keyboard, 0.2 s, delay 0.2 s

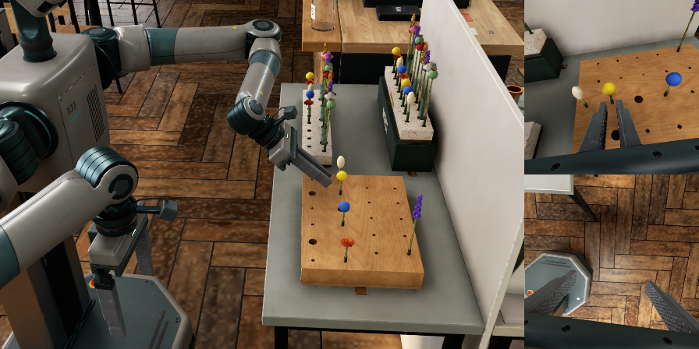R -231 739 671, 0 100 0, -17 0 -99, 128. L 147 832 1139, 74 67 -5, -6 0 -100, 17. Base. Camera 926, -1 58 81, 100 1 0

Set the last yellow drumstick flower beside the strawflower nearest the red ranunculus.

L> w1
